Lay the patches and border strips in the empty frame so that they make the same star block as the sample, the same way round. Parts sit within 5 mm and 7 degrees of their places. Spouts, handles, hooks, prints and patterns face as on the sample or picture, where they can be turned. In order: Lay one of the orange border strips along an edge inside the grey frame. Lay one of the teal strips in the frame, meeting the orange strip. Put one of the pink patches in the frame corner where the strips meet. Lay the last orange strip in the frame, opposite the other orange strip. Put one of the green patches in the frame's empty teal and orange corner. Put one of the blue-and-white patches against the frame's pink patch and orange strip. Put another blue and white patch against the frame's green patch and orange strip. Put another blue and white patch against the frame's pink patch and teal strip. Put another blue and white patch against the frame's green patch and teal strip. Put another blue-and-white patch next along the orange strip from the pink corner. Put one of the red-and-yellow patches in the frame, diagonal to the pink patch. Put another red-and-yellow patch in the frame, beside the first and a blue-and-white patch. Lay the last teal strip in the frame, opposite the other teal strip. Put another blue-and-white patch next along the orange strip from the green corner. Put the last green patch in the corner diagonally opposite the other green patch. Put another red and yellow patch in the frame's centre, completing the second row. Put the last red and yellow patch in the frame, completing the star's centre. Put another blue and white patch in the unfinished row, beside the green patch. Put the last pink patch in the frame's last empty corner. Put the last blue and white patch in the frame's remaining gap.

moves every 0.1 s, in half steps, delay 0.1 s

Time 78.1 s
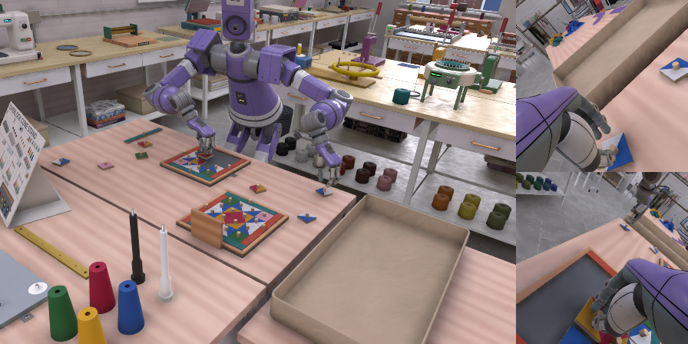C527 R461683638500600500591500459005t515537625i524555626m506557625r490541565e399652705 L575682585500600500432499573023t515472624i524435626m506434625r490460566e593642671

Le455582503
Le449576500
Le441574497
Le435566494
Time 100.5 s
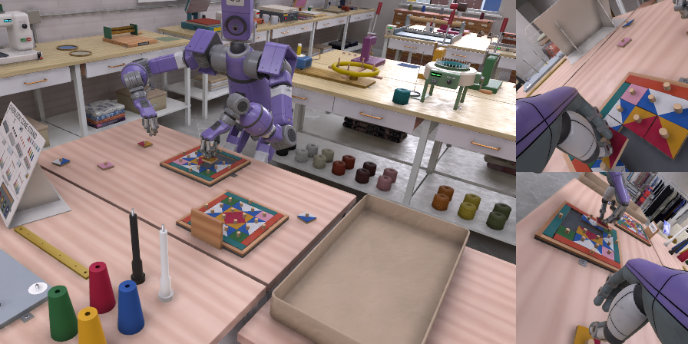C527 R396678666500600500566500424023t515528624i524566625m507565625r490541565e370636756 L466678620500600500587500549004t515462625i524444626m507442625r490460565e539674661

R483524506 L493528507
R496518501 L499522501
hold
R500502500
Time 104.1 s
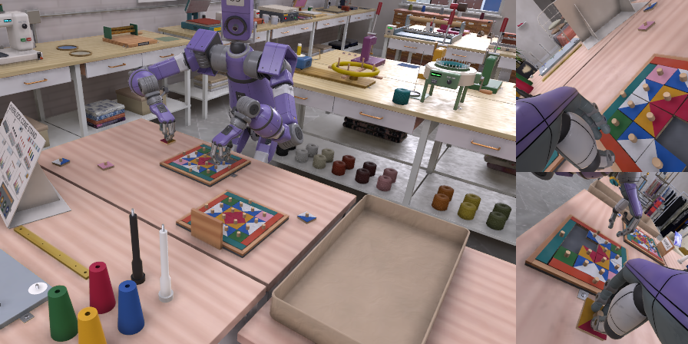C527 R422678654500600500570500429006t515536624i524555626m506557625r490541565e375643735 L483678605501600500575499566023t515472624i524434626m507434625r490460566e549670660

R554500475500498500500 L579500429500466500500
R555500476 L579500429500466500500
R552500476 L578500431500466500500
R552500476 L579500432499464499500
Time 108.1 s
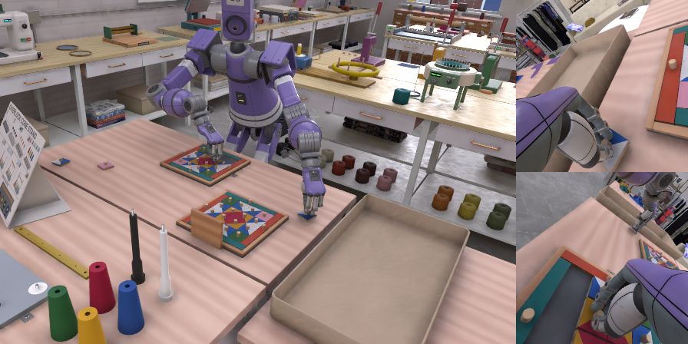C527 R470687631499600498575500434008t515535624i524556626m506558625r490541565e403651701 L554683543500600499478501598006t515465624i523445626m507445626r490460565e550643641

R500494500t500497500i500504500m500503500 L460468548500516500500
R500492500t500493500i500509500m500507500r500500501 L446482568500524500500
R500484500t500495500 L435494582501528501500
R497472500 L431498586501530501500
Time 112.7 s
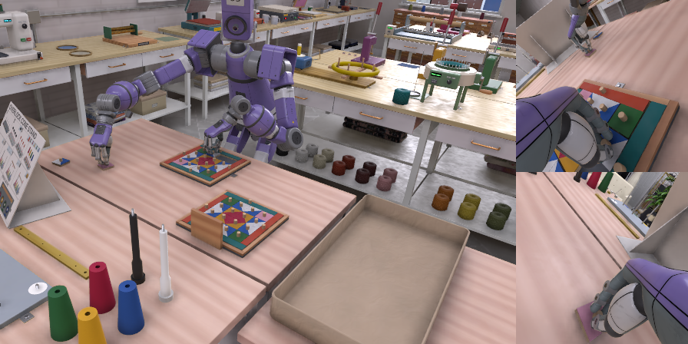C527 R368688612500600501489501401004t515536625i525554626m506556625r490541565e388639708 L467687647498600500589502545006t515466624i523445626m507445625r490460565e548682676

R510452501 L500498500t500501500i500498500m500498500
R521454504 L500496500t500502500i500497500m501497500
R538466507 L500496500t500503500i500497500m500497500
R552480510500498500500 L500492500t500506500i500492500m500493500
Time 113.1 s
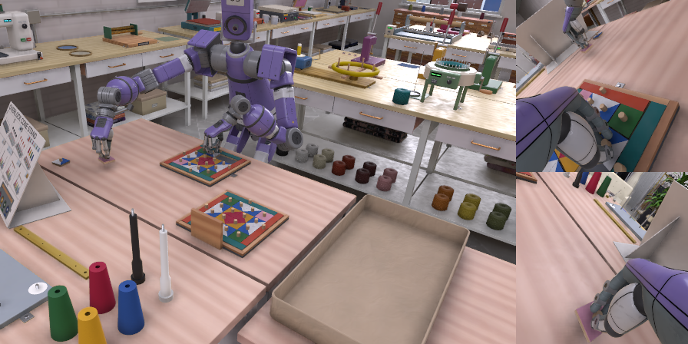C527 R372679613500600500488500401004t515536625i525554626m506556625r490541565e385637710 L467687647498600500589502545011t515468624i523442626m507442625r490460565e548682675

R562492511e489506520 L500482500t500506500i500492500m500492500r500500501
R565498511501496499500e492504514 L500472497t500503500m500494500
R565500511 L503466492500496500500r500500501
R568500511 L507464482500488500500
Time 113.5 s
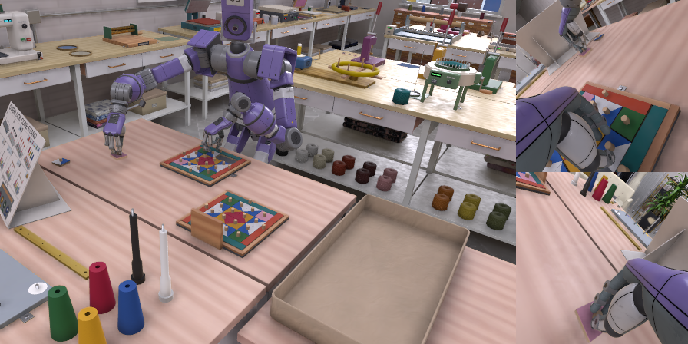C527 R385678616499600501491500400004t515536625i525554626m506556625r490541565e384639713 L467681647498600500589502546023t515473624i523434626m507435625r490460566e546681672

R569500513499498499500 L516470465501478499500
R566500513499496499500 L523478449501468499500
R566502513500496500500 L525486441500462500500
R568500511 L527490436500460500500
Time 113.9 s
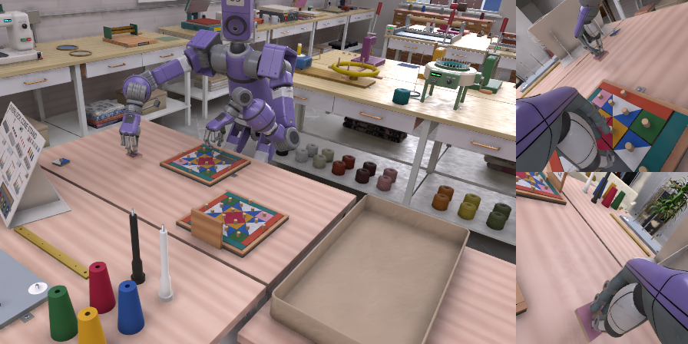C527 R398678618500600500492500400004t515536625i525554626m506556625r490541565e384641715 L471677639498600500580502560023t515473624i523434626m507434625r490460566e544679669

R568500511501496499500 L527492436500460500500
R568500511 L525490438500460500500
R566500513 L525492438500462500500
R565500511500498500500 L525492438500462500500
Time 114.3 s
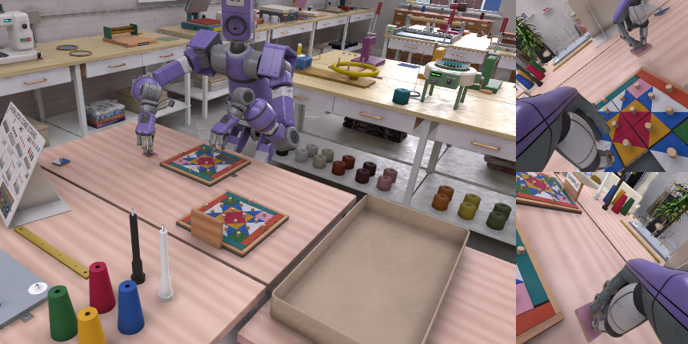C527 R412678621500600500494500400004t515536625i525554626m506556625r490541565e386644713 L476675626497600500559501581023t515473624i523434626m507434625r490460566e543677666

R565500511500496500500 L527492439499462499500
R569502513e513504484 L527490436499460499500
R566500513500496500500 L525490438499460499500
R566498510 L524492439500460500500
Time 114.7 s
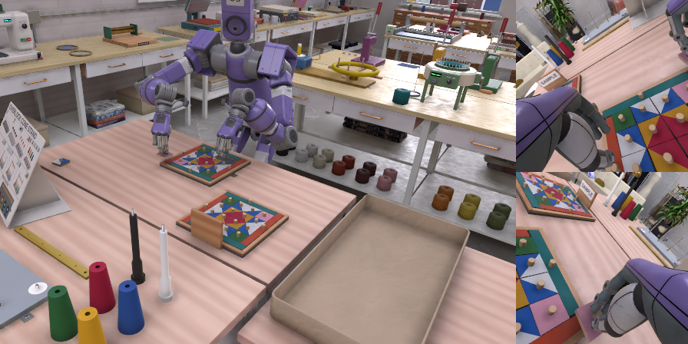C527 R426678623500600500496500400004t515536625i525554626m506556625r490541565e389645710 L482673612498600500534501594023t515473624i523434626m507434625r490460566e540674662

R565500511 L527492439500462500500
R568502511501498499500 L525490438500462500500
R568500511501496499500 L527490436499460499500
R566500513 L525492438499460499500
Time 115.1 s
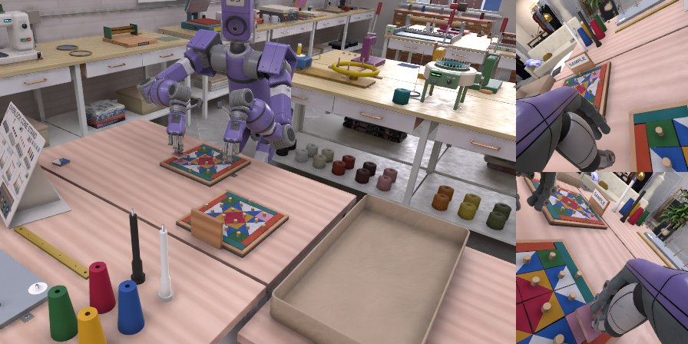C527 R442678626500600500498500400004t515536625i525554626m506556625r490541565e394647706 L488671598498600500502500600023t515473624i523434626m507434625r490460566e536670657

R566500513500498500500 L525492438499460499500
R566500513500496500500 L527492439500462500500
R568500511 L527490436500460500500
R566500513500498500500e533500473 L525490438499462499500
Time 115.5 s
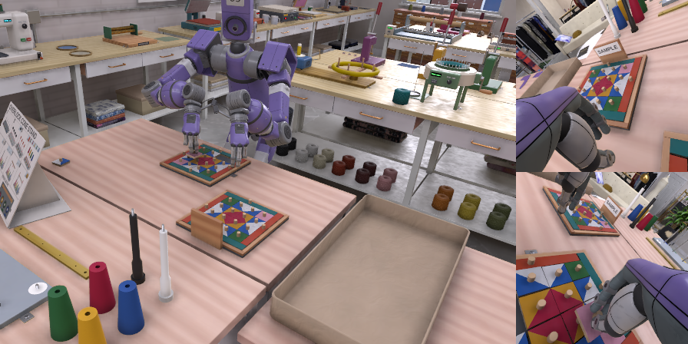C527 R456678629500600500500500400004t515536625i525554626m506556625r490541565e400649701 L494669584498600500473500596023t515473624i523434626m507434625r490460566e532665651

R565500511500498500500 L524490439499462499500
R565500511500496500500 L527492439499462499500
R568500511 L527492436500460500500
R566500513500498500500 L525492438500460500500
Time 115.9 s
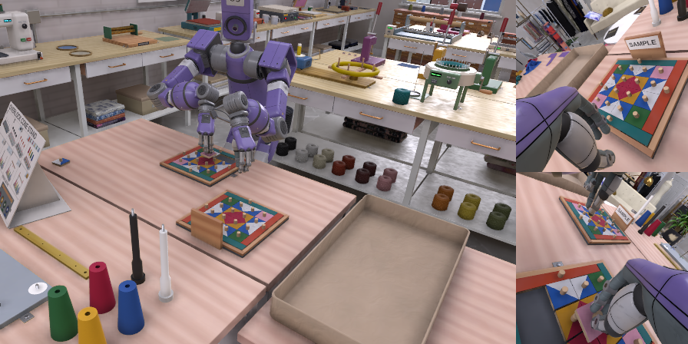C527 R470678631500600500502500400004t515536625i525554626m506556625r490541565e408650696 L500667571499600500448500585023t515473624i523434626m507434625r490460566e526657646

R568500511500498500500 L525490438499460499500
R565500511500496500500 L524490439499462499500
R554504511 L520492446499468499500
R540508508500498500500 L518494456499474499500
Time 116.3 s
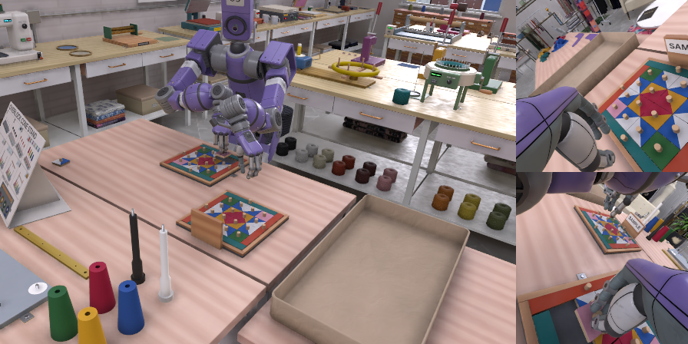C527 R482678633500600500504500400004t515536625i525554626m506556625r490541565e417651692 L504666560500600500428500570023t515473624i523434626m507434625r490460566e519643639

R524520504 L511496469500482500500
R511528503 L507496482500488500500
R504520501 L503498492
hold
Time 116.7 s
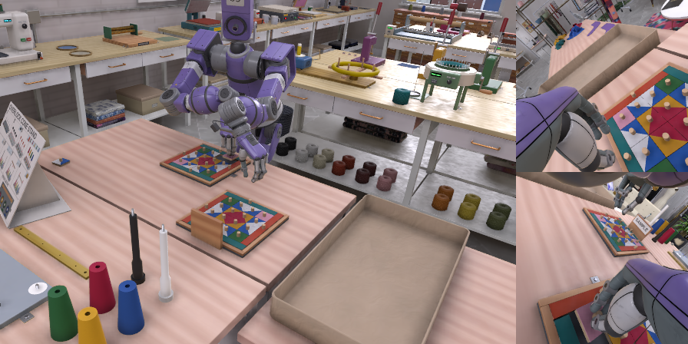C527 R487682634500600500505500400004t515536625i525554626m506556625r490541565e420654692 L507665554500600501420500560023t515473624i523434626m507434625r490460566e515635637

hold
R499506499500502500500
R499512499500504500500
R500516500e499502501
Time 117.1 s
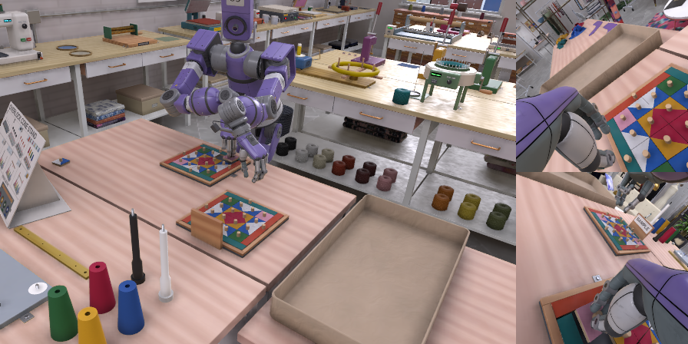C527 R486683634500600500504500400004t515536625i525554626m506556625r490541565e420654692 L507665554500600500420500560023t515473624i523434626m507434625r490460566e515635637

R501516501
R501512499
R503510497
R503508497
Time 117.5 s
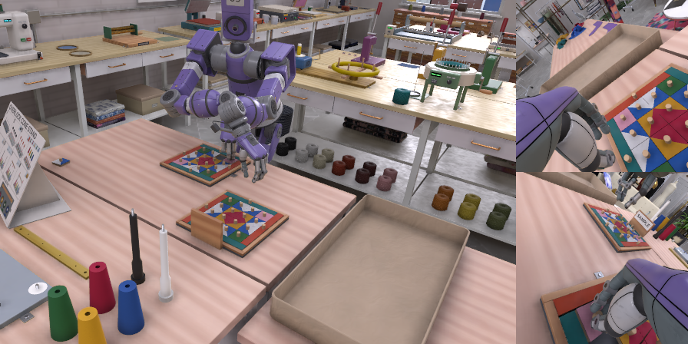C527 R487686634500600500503500400004t515536625i525554626m506556625r490541565e420655693 L507665554500600500420500560023t515473624i523434626m507434625r490460566e515635637

R501508499
hold
hold
R500504500
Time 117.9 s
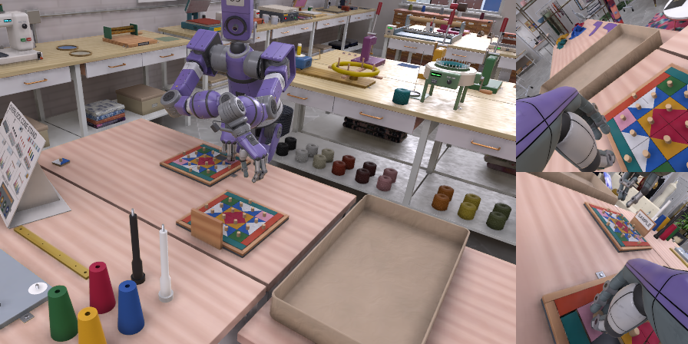C527 R487687634500600500503500400004t514536625i525553626m506556625r490541565e420655693 L507665554500600500420500560023t515473624i523434626m507434625r490460566e515635637

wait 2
R500502500t500501500i500499500
Rt500499500i500501500m500501500
R500500500t500498500i500502500m500502500
Rt500498500i500503500m500503500
R500496500t500497500i500503500m500503500
R500492500t500495500i500507500m500506500
R500482500t501493500i500511500m500508501r500500501
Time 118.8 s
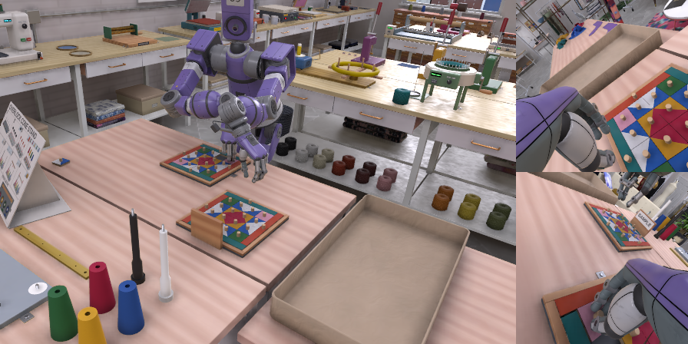C527 R487687634500600500503500400010t514533625i525556626m506560625r490541565e420655692 L507665554500600500420500560023t515473624i523434626m507434625r490460566e515635637

R499470501t501495500i499509500m500505501
R501460510500498500500t500498499
R504454521500494500500
R510452538500488500500
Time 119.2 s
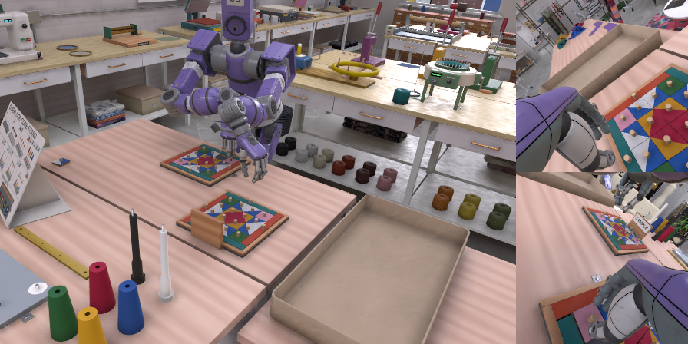C527 R487680635500600500504500400023t515528624i524566626m506566626r490541565e420652691 L507665554500600500420500560023t515473624i523434626m507434625r490460566e515635637

R511454554500482500500e486484497
R511458562500480500500e484484499
R513460564501478501500e482474496
R513466558501480501500e480464492
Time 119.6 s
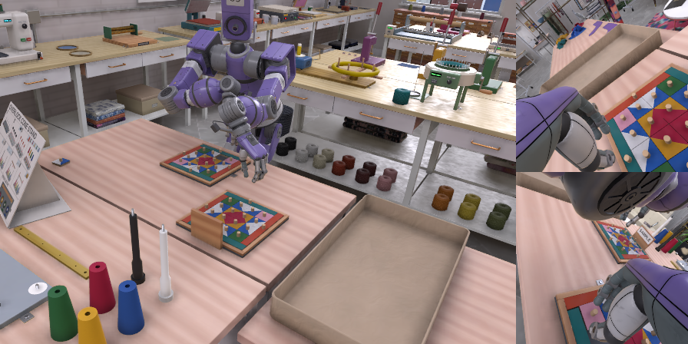C527 R490669648500600499519499402023t515528624i524566626m506566626r490541565e417649690 L507665554500600500420500560023t515473624i523434626m507434625r490460566e515635637

R510474547503484500500e480458489
R507482533501490499500e484466490
R504488521501494499500e490474493
R503494511
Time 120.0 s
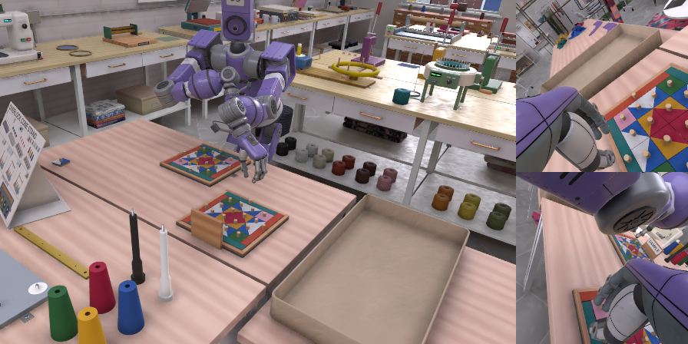C527 R491665656500600500527500404023t515528624i524566626m506566626r490541565e413641689 L507665554500600500420500560023t515473624i523434626m507434625r490460566e515635637

R501498504500498500500
R500500500
hold
hold
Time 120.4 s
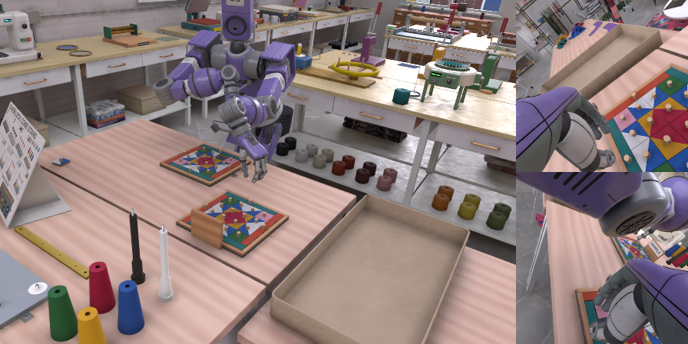C527 R492665656500600500528500404023t515528624i524566626m506566626r490541565e413641689 L507665554500600500420500560023t515473624i523434626m507434625r490460566e515635637

B501497496
B502493490
B504488483
B507484476
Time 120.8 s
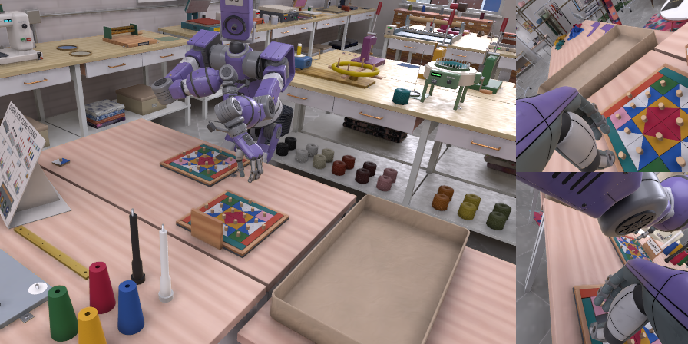C527 R485665657500600500524500403023t515528624i524566626m506566626r490541565e409641691 L497665555500600500422500563023t515473624i523434626m507434625r490460566e510635637

B509479470
B510475464
B511471458
B512468454
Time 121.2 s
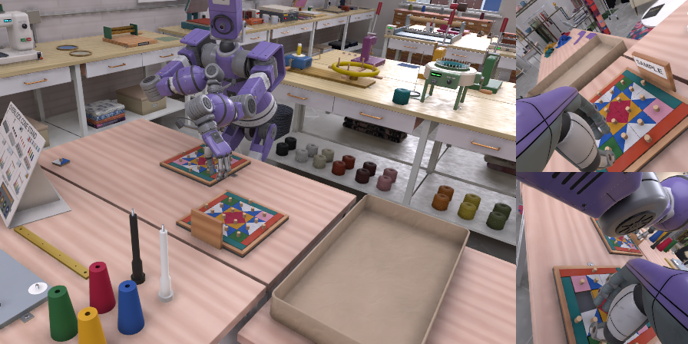C527 R467665659500600500515500401023t515528624i524566626m506566626r490541565e393641701 L469665556500600500428500570023t515473624i523434626m507434625r490460566e488635638

B513464449
L497500500 B513463447
B513461444
B514461444
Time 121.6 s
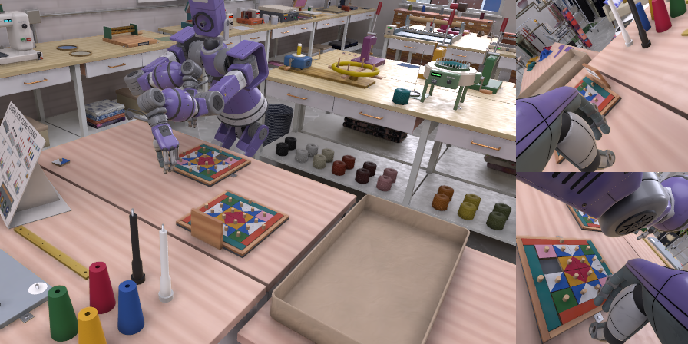C527 R437665668500600500500500400023t515528624i524566626m506566626r490541565e370641721 L423665565500600500440500580023t515473624i523434626m507434625r490460566e454635643

B514460443
B514461443
B514463446
B513465449
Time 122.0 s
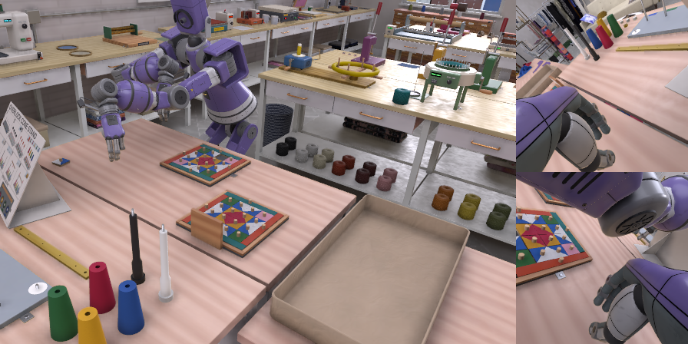C527 R407665681500600500483500401023t515528624i524566626m506566626r490541565e350641744 L376665583500600500454500589023t515473624i523434626m507434625r490460566e420635654

B512466452
B511469456
B511472460
B509477467
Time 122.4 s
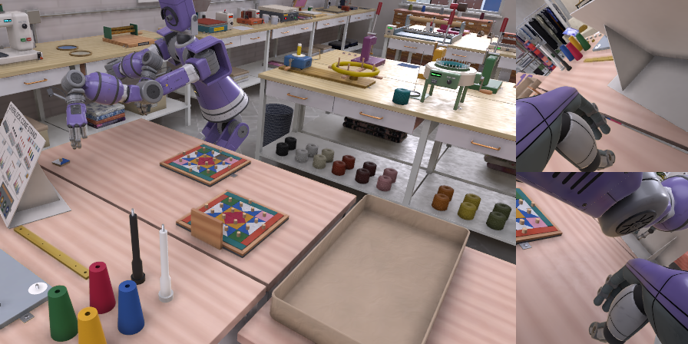C527 R385665696500600500471500404023t515528624i524566626m506566626r490541565e337641766 L342665602500600500466500594023t515473624i523434626m507434625r490460566e395635667

B507481473
B505486479
B504491486
hold
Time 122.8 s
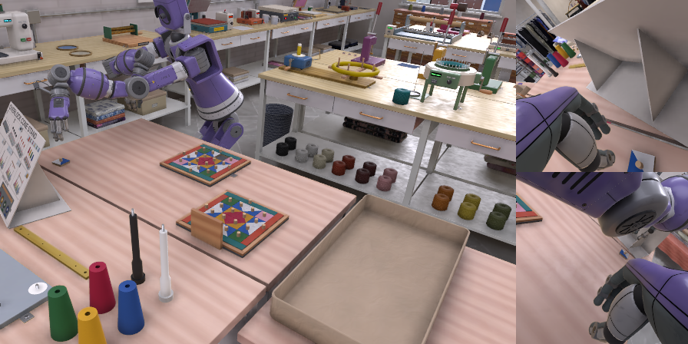C527 R375665704500600500464500407023t515528624i524566626m506566626r490541565e332641777 L325665613500600500472500596023t515473624i523434626m507434625r490460566e383635674

hold
hold
hold
hold
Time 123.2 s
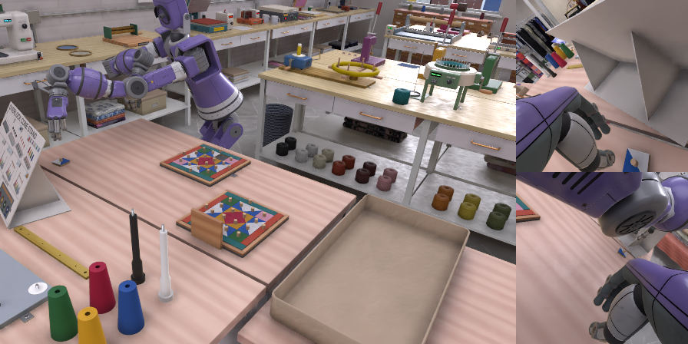C527 R375665704500600500464500407023t515528624i524566626m506566626r490541565e332641777 L326665613500600500472500596023t515473624i523434626m507434625r490460566e383635674

hold
hold
L500508500
L497520503
